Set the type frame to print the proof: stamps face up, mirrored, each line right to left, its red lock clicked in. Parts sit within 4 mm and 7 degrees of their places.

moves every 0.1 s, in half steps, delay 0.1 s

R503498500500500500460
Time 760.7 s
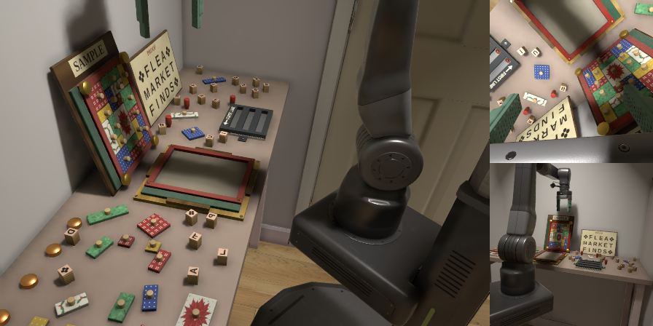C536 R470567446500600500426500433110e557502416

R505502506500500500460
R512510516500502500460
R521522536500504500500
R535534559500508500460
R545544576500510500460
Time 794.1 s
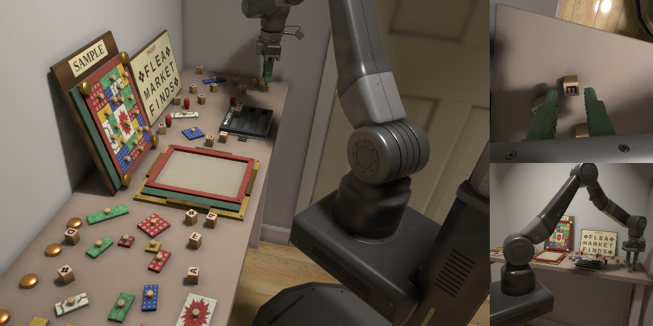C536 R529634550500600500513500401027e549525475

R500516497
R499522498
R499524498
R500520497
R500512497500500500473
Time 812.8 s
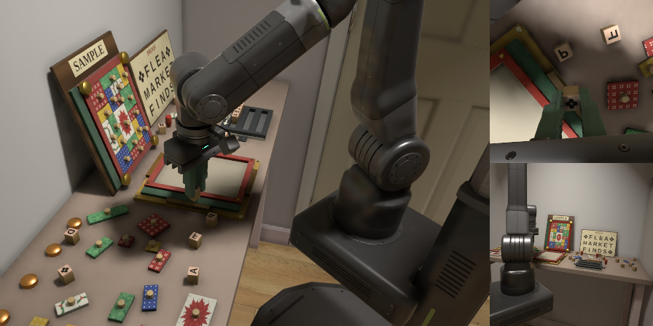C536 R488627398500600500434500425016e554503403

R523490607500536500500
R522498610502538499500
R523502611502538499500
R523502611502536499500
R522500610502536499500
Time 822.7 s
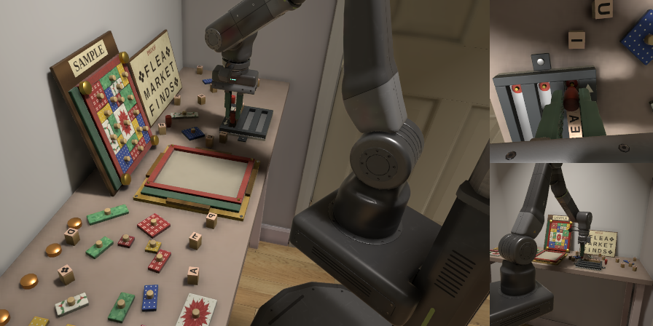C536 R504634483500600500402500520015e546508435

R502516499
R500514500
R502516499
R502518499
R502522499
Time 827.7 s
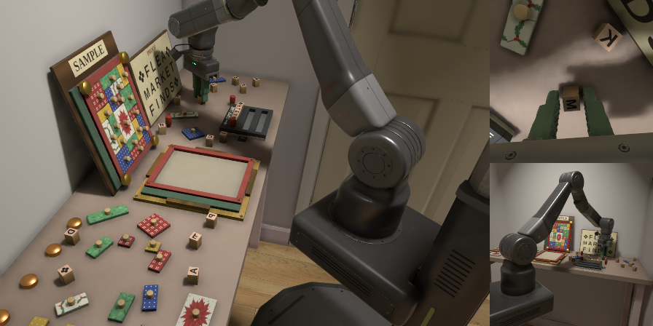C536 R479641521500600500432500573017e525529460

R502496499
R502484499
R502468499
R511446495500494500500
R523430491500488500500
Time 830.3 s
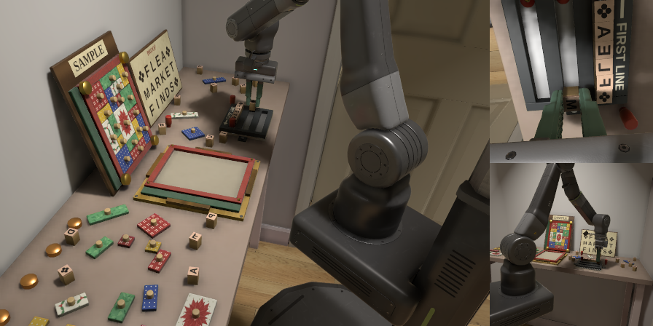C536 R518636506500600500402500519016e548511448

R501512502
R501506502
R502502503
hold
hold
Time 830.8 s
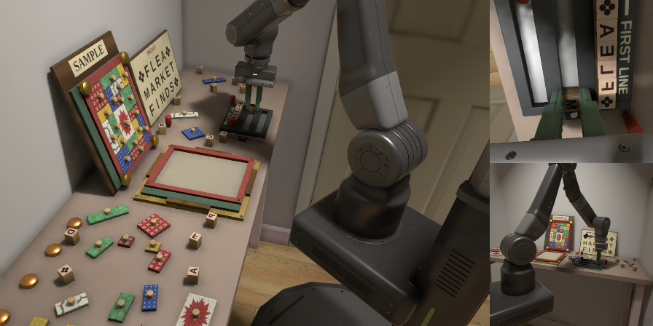C536 R518639506500600500402500519016e547512450

R502498499500500500511
hold
hold
hold
R500496497
R500486497
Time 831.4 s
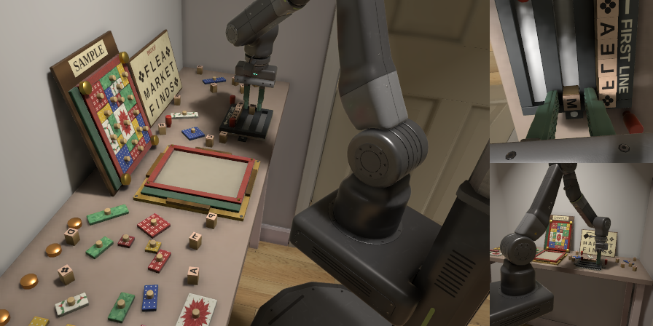C536 R518639507500600500402500519027e547512450

R499470496
R498450480
R493436456500498500500
R488448422
R481472398500498500500
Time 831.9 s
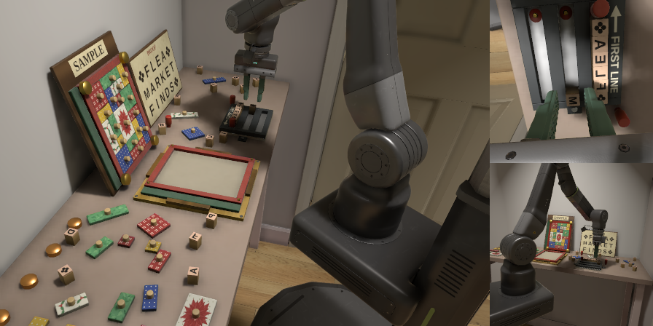C536 R516628500500600500402500519027e551508443

R480490386500496500500
R479496385
R480498384
R480500384498498501500
R479500385498496501500
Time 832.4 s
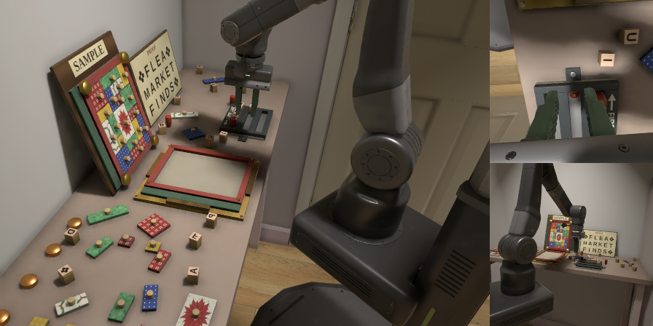C536 R511625470500600501401500517027e559502425

R479500385497496500500
R479500385497496500500
R479500385
R479500385498498501500
R479500385498496501500
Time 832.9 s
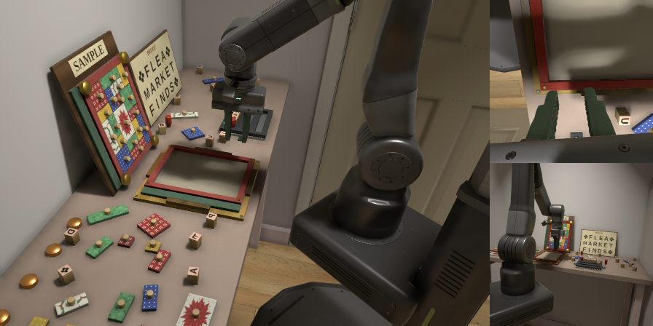C536 R506625439500600500401500514027e565500415

R479500385
R478500383498498501500
R478500383498496501500
R479500385
R477500386497498500500
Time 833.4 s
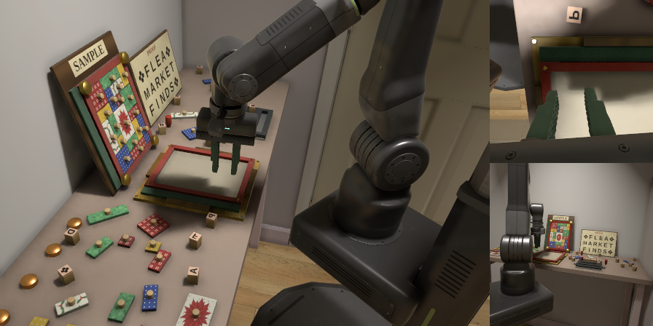C536 R500625408500600501401500510027e565500408

R476500384497496500500
R478500383
R478500383498498501500
R477502386498498501500
R478508388497496500500
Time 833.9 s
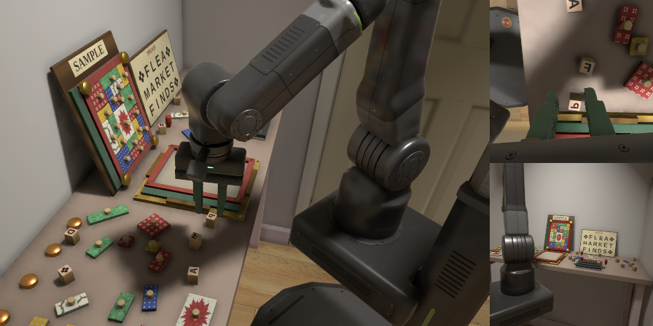C536 R495625377500600501400500508027e559502399

R479522399
R483538418500498500500
R489540451
R495532479
R499516496
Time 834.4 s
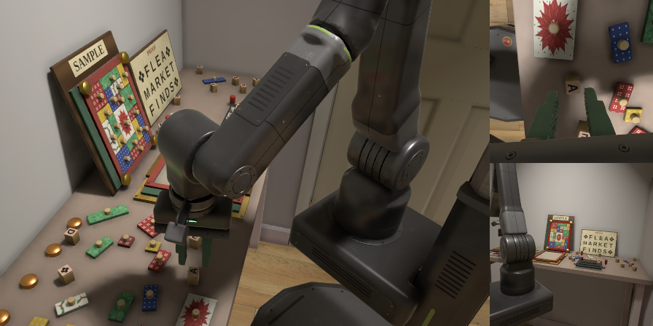C536 R491633356500600501400500506027e550507385

R500506500
hold
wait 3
R501498504
hold
hold
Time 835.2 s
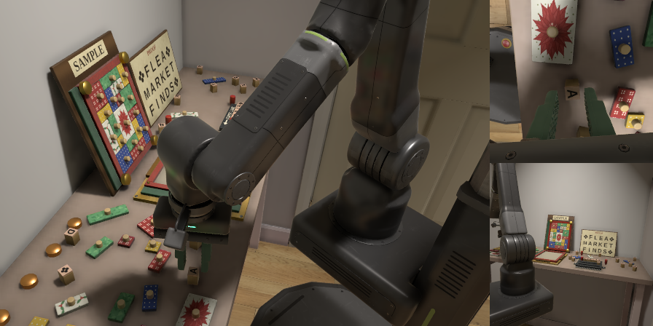C536 R491634356500600501400500506027e548508383

R501500502
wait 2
R500508503
R500516503
R500522503
R500524500
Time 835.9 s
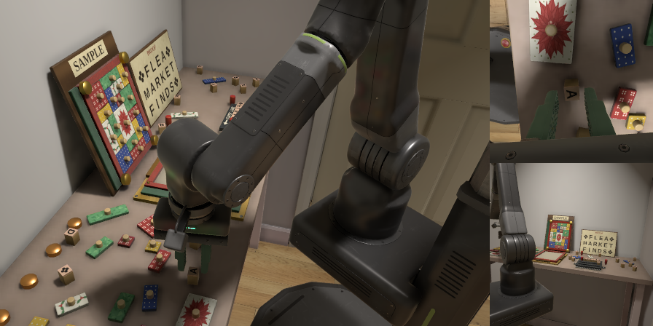C536 R491636356500600501400500506027e547509383

R500520500
R500514500498500501473
hold
hold
hold
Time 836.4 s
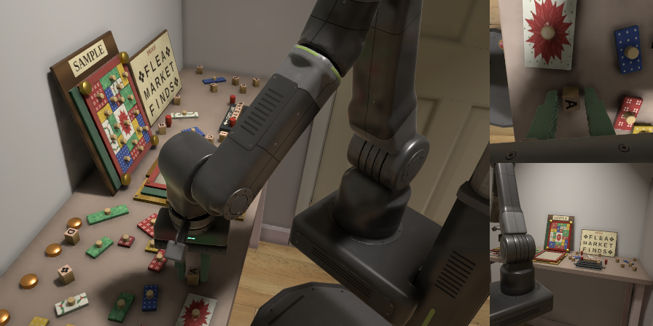C536 R491641356500600500400500506027e544511380

R501500502
hold
R501498502
R501486502
R501468504
R503442515
R507424530
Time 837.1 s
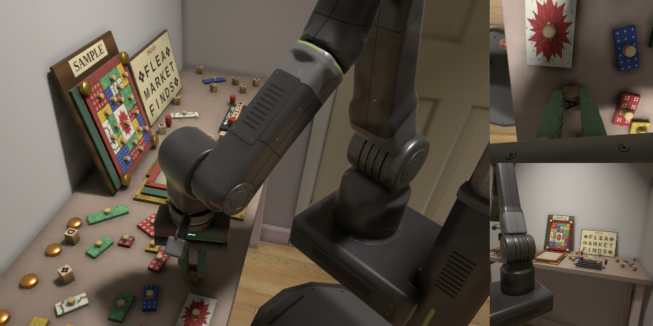C536 R491638356500600500400500506016e546509382

R513430567500502500500
R518452600
R521476618502504499500
R524492623502504499500
R525500625
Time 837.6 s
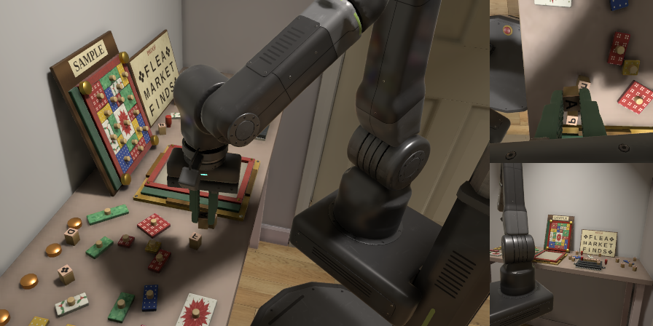C536 R494623376500600500400500508016e559502398

R524500626500502500500
R524500626501504502500
R524500626503504500500
R524500626503504500500
R524502626502504499500
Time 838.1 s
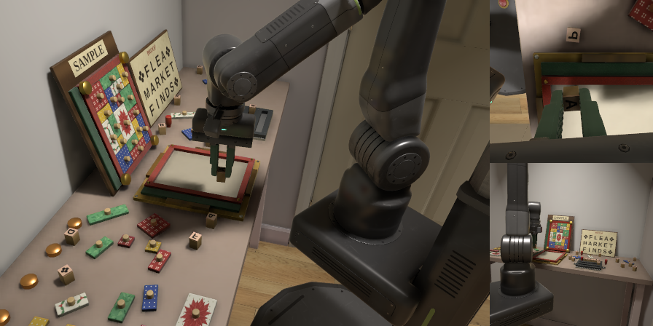C536 R500623409500600499401500511016e567500408

R524502626
R524502626503502500500
R524500626503504500500
R522500627
R522500627502504499500
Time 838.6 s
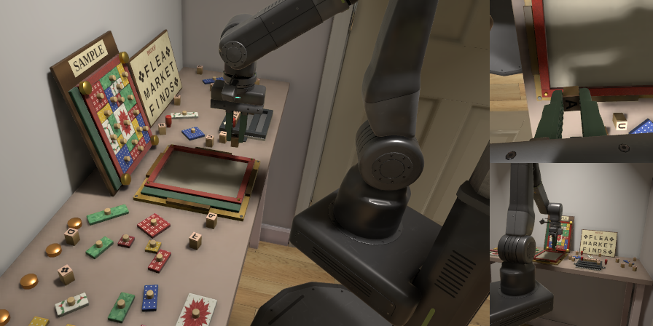C536 R506623442500600499401500514016e567500415

R524502626
R524500626502504499500
R524500626
R524502626503504500500
R523506624
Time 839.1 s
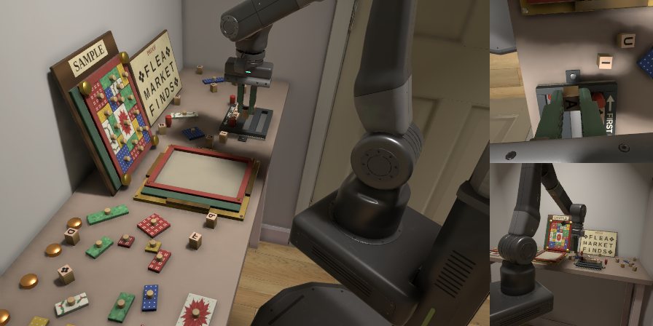C536 R512623475500600499401500517016e559502426

R521518611502502499500
R518530593502502499500
R510534559
R504530526
R502516506
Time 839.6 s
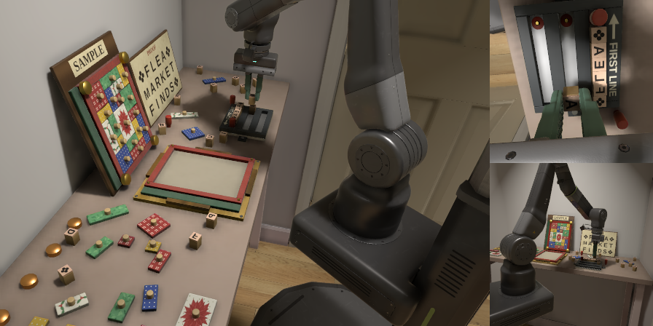C536 R516628501500600499402500519016e552508442

hold
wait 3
R500500497
R501500494
hold
hold
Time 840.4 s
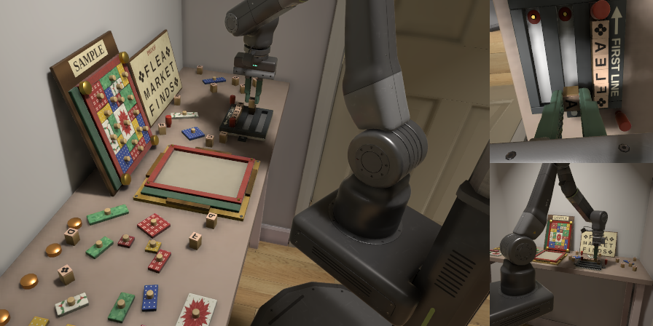C536 R517631502500600500402500519016e551509443

hold
R502506499
R502514499
R502520499
R500520500
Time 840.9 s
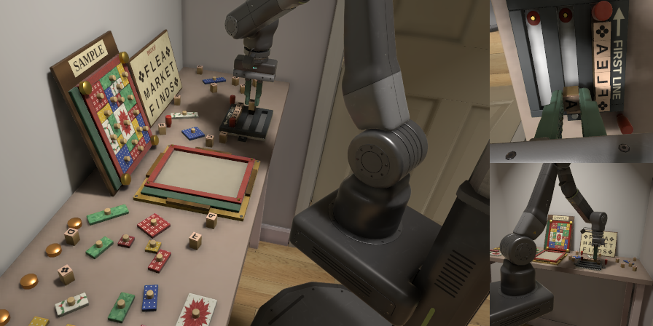C536 R517633501500600500402500519016e550509444

R500520500
R501520502
R503516500
R503512500
R501506502
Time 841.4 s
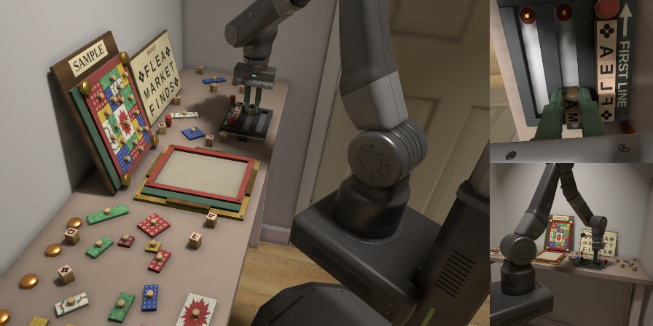C536 R517638502500600500402500519016e547511447

R502502503
hold
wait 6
R503498500502500499511
hold
hold
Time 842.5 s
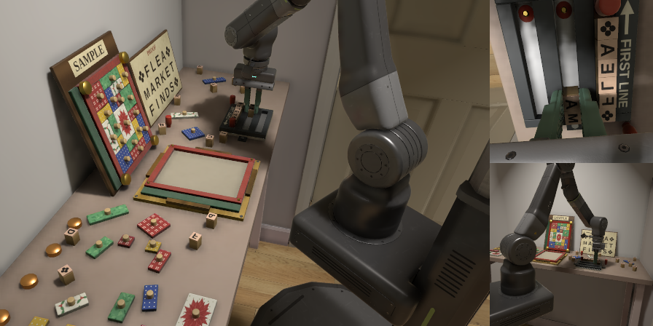C536 R517639502500600500402500519016e547511448

hold
hold
hold
R500492497
R500478497
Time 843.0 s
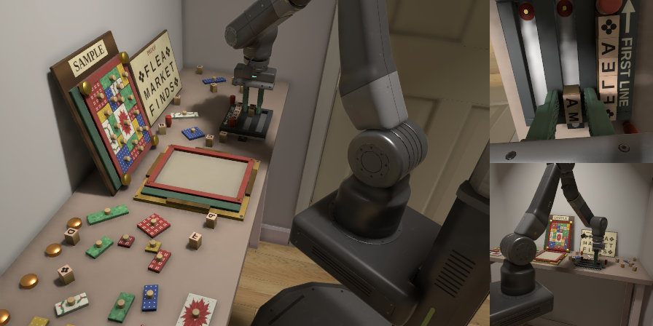C536 R517639503500600500402500519027e547511448

R496458508
R486440525501500502500
R472442547502500503500
R458460572504500502500
R450482588506498501500
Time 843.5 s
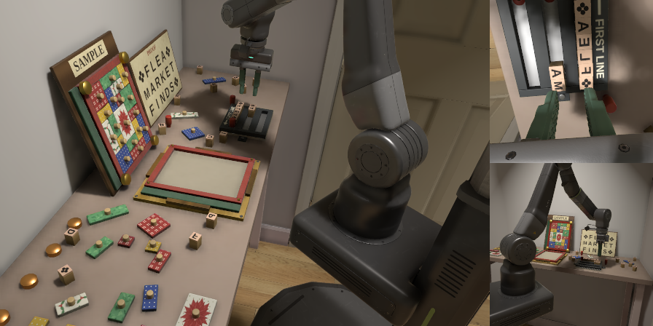C536 R512627510499600502402498519027e550510446

R446494593507498503500
R446498593505498504500
R447500590505498504500
R447500590508500504500
R448498592508500504500
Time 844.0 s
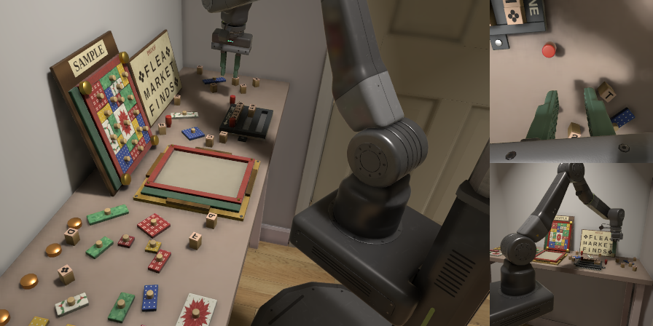C536 R497626535497600506402496517027e540520460

R446498593508498504500
R446500593507498503500
R447500590507498503500
R447502590508498504500
R449512586
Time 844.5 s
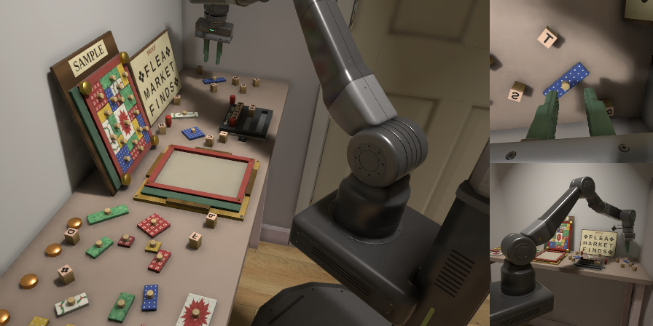C536 R482626560494599512402492516027e529536474

R454526577505500504500
R466534559505500504500
R482530533
R494520512
R498508501
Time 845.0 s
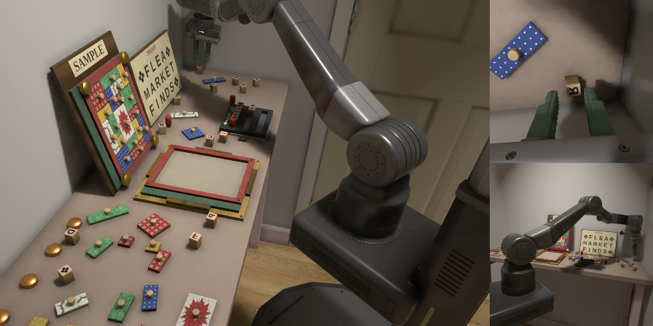C536 R473633575492599515402490515027e522557486

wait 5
R500498497
hold
hold
hold
R499506498
R498516501
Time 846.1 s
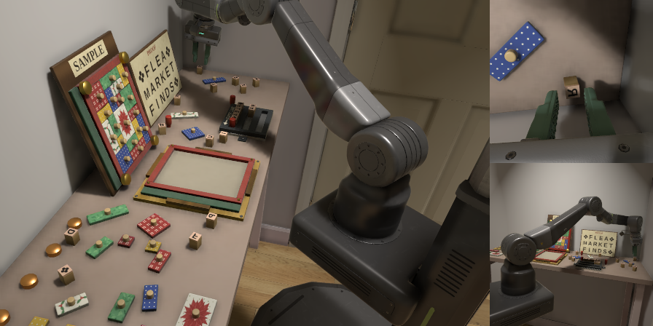C536 R473634575492599515402490515027e521557486

R497526502
R498528504
R498522501
R500514500500500500473
R502506499
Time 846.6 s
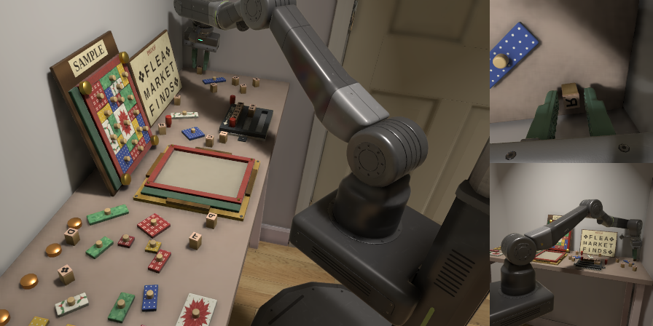C536 R472640576492599515402490515027e520561488

hold
hold
hold
hold
R500496497
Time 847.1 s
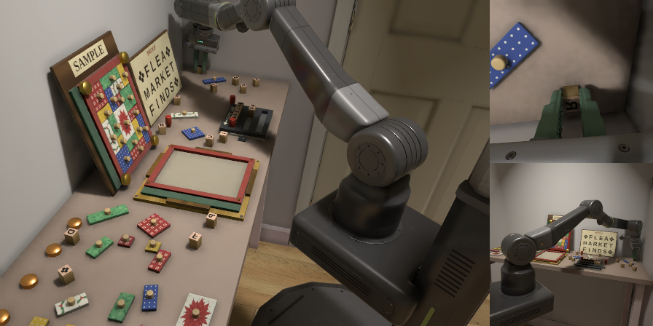C536 R472641576492599515402490515016e520561488

R502484496
R504468492
R509444481
R517426466
R533426439
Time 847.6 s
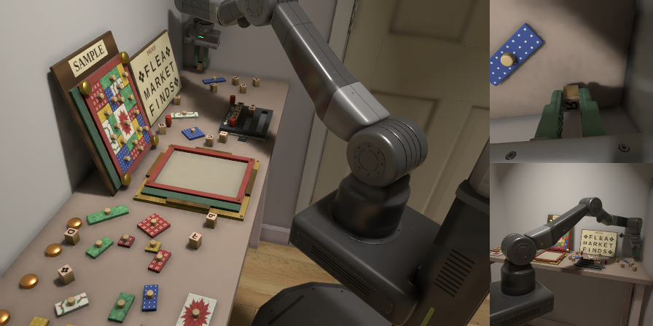C536 R473635575492599515402489515016e521557486

R545444416500502497500
R553468403
R556488396
R557498395498502497500
R556498393
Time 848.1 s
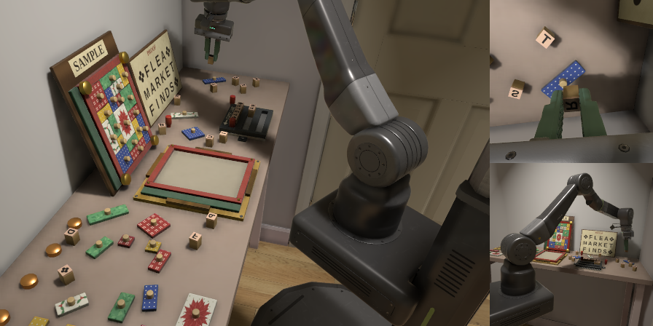C536 R485623553493598516402490516016e532530469

R557498395498502497500
R557498395
R557500395498502497500
R557500395
R556500396500502497500
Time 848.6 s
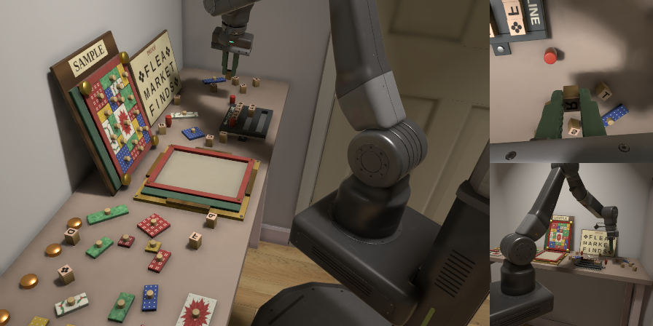C536 R500623525495599515402492518016e544514451

R556504396500502497500
R550514405
R543526420
R528530450498500497500
R514528478
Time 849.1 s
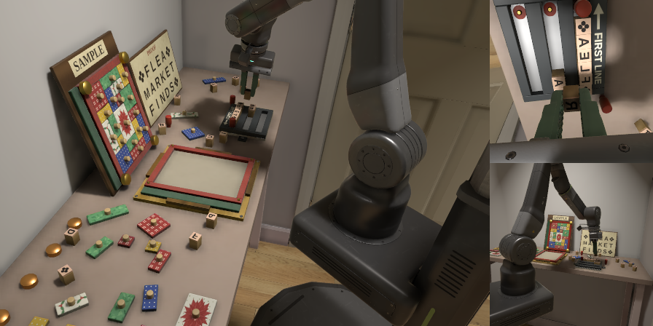C536 R514626500497599516402494519016e555505435

R503518493
hold
hold
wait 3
R501498502
hold
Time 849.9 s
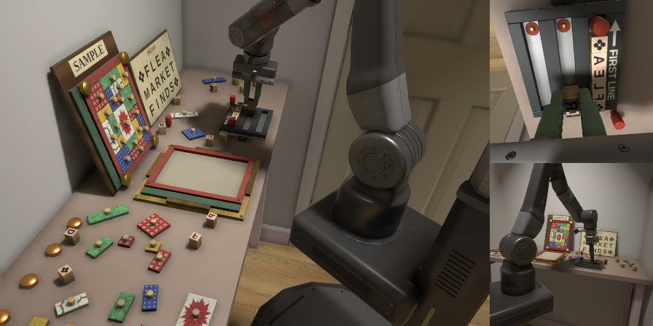C536 R516630497498599515402495519016e553506436

hold
R502500499
hold
R502502499
R500510497497500500500
R500518497493500497500
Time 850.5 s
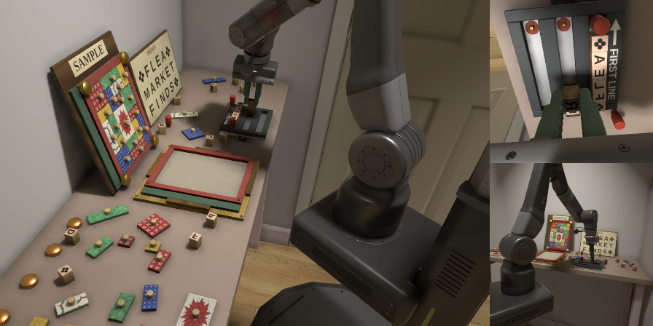C536 R516630497498599514402495519016e553506436

R502522499493500497500
R502524499496500498500
R502522499
R502520499
R502518499
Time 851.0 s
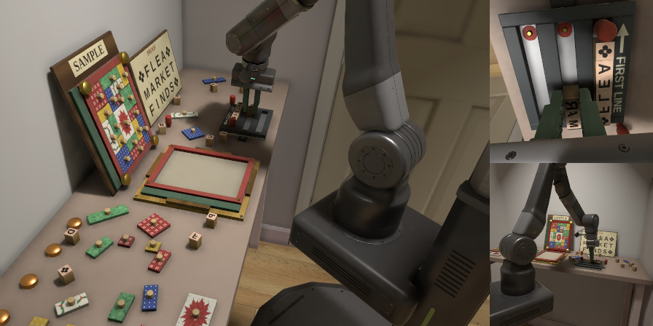C536 R516636497500599511402498519016e549508440

R501512502
R502506503
R502502503
hold
hold
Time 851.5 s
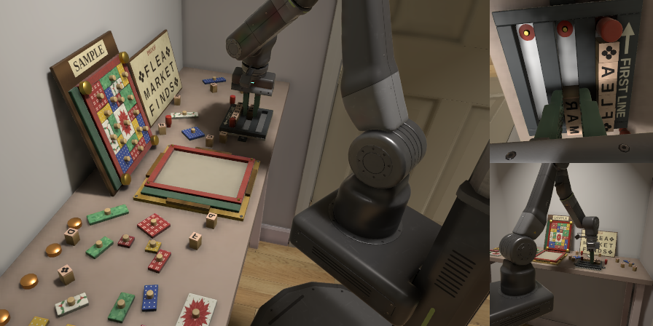C536 R516639498500599511402498519016e547509442

hold
R502498499500500500510
R502498499500500500507
hold
hold
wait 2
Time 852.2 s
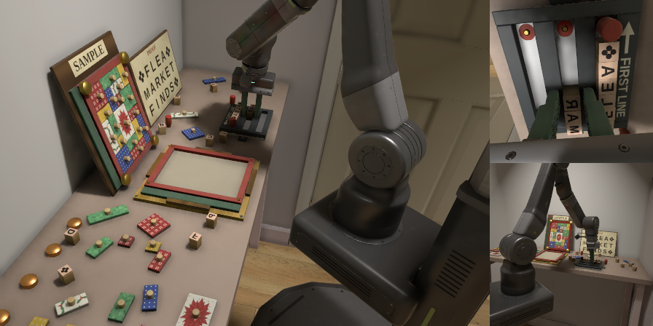C536 R516639498500599511402498519026e547509442

R502492499
R502478499
R490460503501500502500
R471440508502498506500
R443442516505494511500
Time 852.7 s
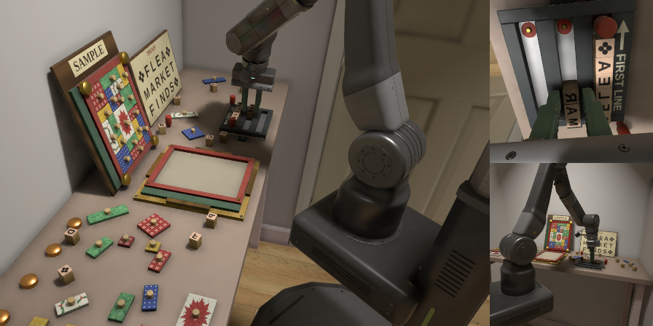C536 R515634498500599511402498519023e550508440

R415460526510490517500
R393482533511488522500
R387492535512488523500
R387500535514488522500
R388502536514488522500
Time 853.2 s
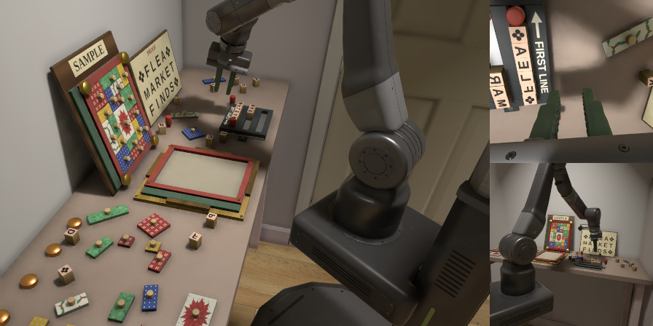C536 R492625505483597518402481510023e546509439

R395512536512490521500
R407522532510492517500
R431530525507494513500
R460528516505496506500
R484520509
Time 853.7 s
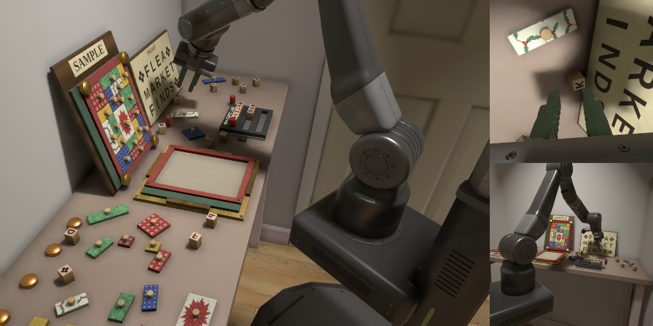C536 R466630514467591524406466499023e533517446

R497508502501500502500
hold
hold
hold
R498508501
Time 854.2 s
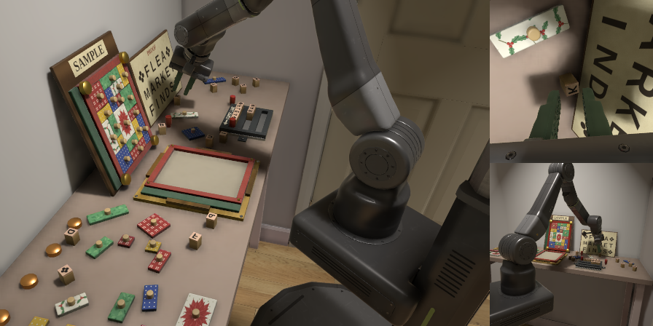C536 R464633515465590525407464498023e531519448

R494518505
R490526507
R490528507
R492522506
R495514504
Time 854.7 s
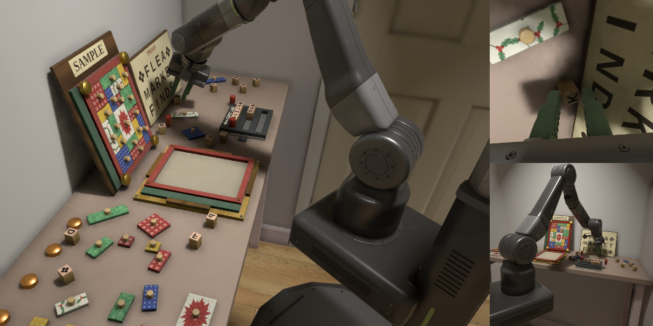C536 R461639516465590525407465499023e527522450

hold
R502500499
R502500499500500500477
hold
hold
hold
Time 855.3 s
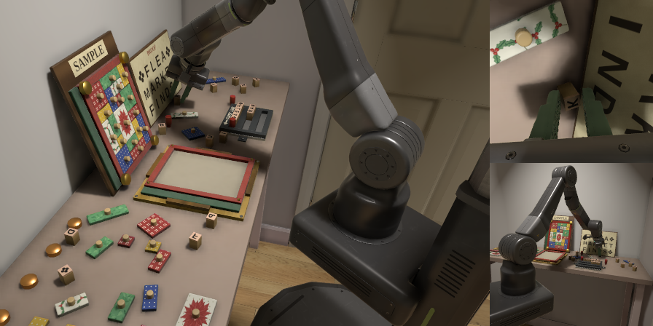C536 R461640517465590525407465499023e526523451

hold
hold
R502500499
R505490496
R511474492
R527448483
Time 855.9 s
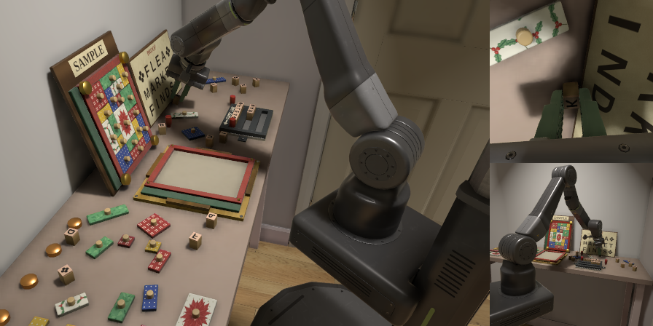C536 R461639517465590525406465499016e526523451

R541432475500502500500
R560436467499506496500
R574450462500508493500
R585468461499508491500
R591484462497510490500
